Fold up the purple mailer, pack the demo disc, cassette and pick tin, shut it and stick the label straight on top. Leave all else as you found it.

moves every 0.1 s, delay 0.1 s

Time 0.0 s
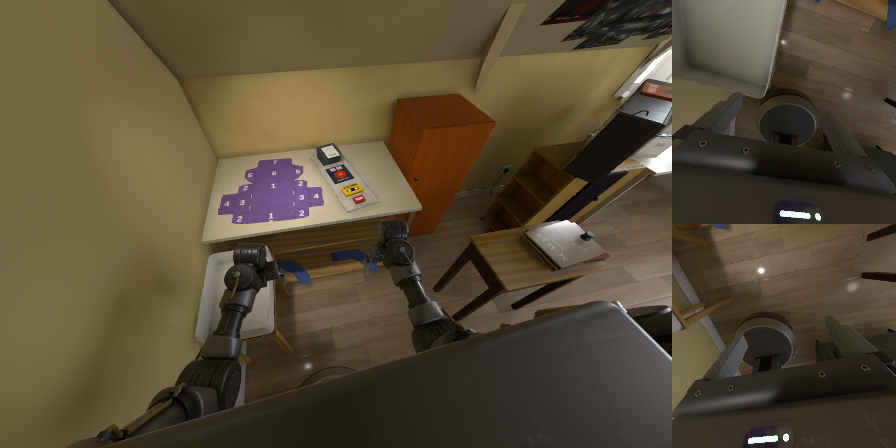C553 R541694348500600500597500524110e558647273 L437700331500600500597500524110e435643253

hold
B500500498
B500500491
B500500481
B500500471
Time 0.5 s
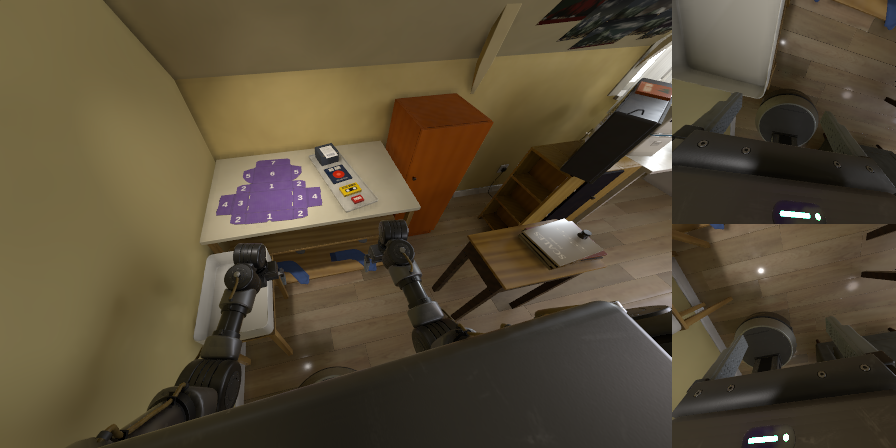C553 R542694348500600500597500524110e559647273 L437700331500600500597500524110e436643253

R502500500 B500500463
L502500500 B500500455
B500500447
B500500440
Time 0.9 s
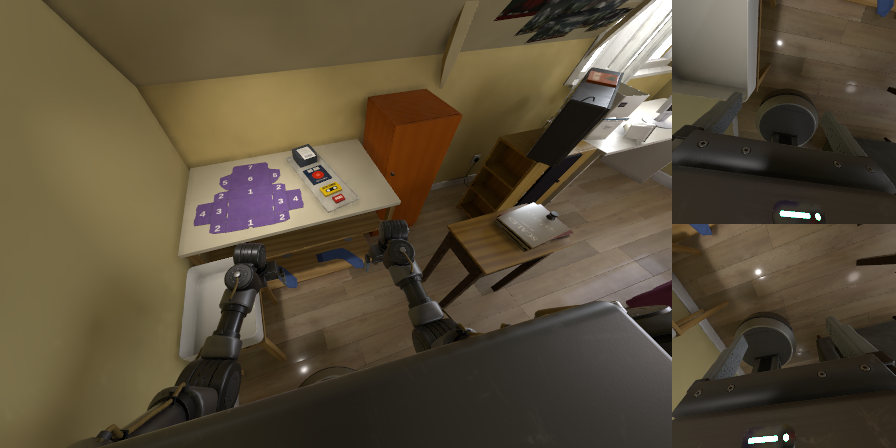C553 R542694348500600500597500524110e558647273 L437700330500600500597500524110e436643253

R501500499 B500500433
B500500428
L501499501 B500500424
B500500421
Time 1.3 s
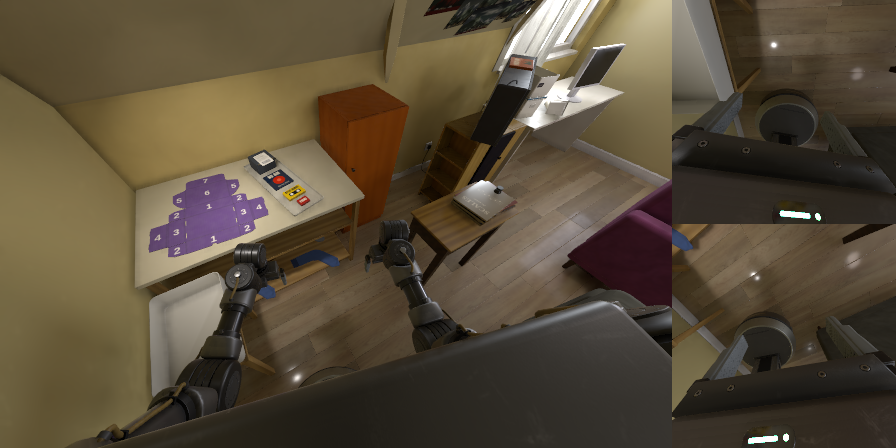C553 R542694348500600500597500524110e558647273 L437700331500600500597500524110e435643253

B500500418
B500500416
B500500416
L500500499 B500500415
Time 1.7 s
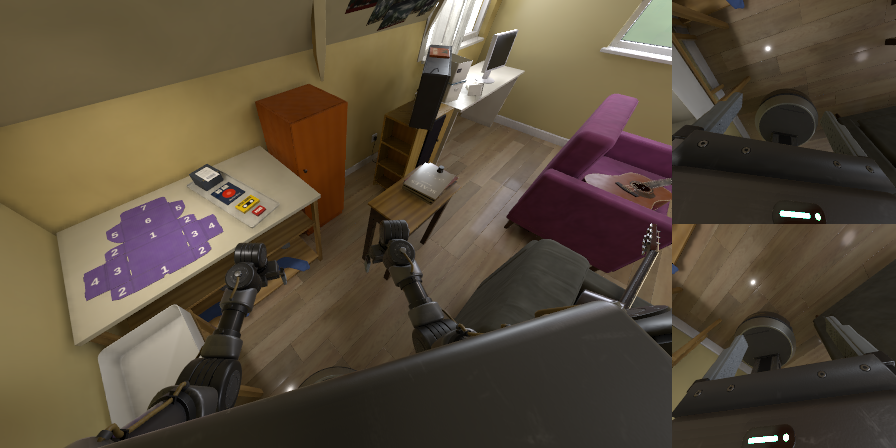C553 R542694348500600500597500524110e558647273 L437700331500600500597500524110e436643253

B500500419
B500500420
B500500425
B500500430
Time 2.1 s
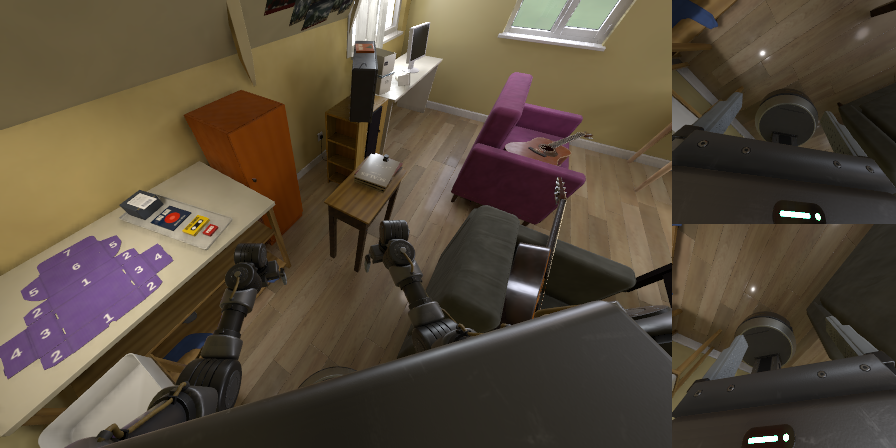C553 R542694348500600500597500524110e558647273 L437700331500600500597500524110e435643253

B500500436
B500500441
L499500500 B500500449
R499500500 B500500458
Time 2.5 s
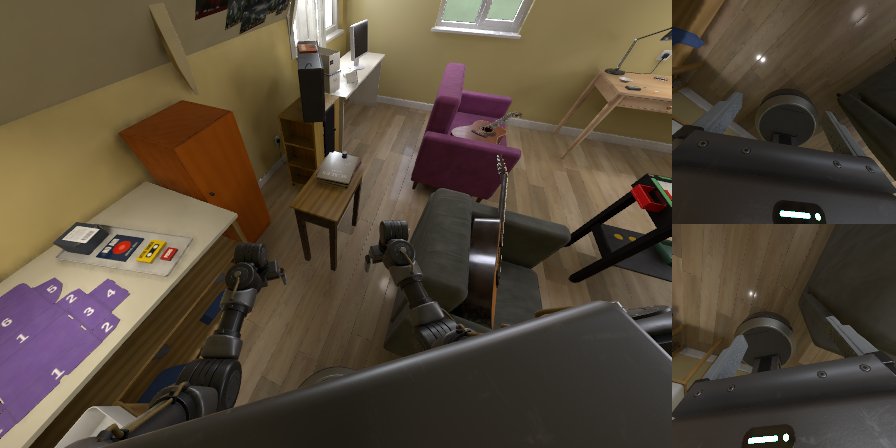C553 R542694348500600500597500524110e558647273 L437700331500600500597500524110e435643253

B500500467
L499500499 B500500475
R499499500 B500500485
R498499500 L498500499
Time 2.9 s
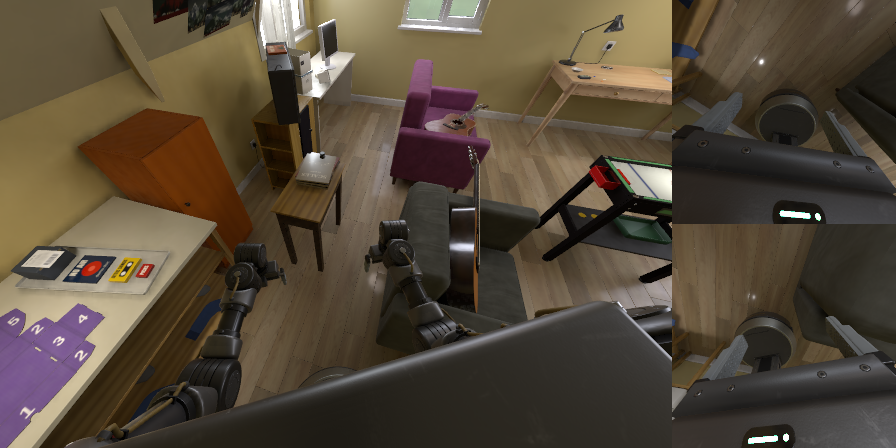C553 R542694348500600500597500524110e558647273 L437700331500600500597500524110e435643253

B502500502
R499500500 B506500509
B512500517
L500501501 B517500525
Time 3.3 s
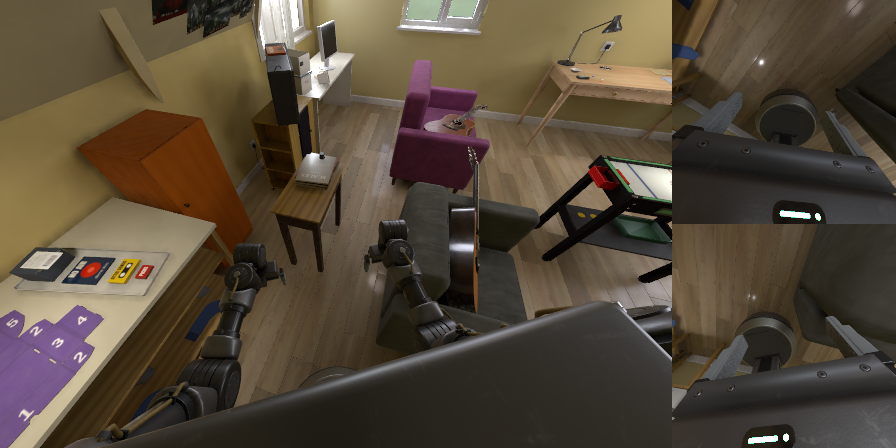C552 R541694349500600500597500524110e558647274 L436699331500600500597500524110e435643254

R499501502 L499501501 B521501531
B525501538
B529501543
R498500500 B533501547
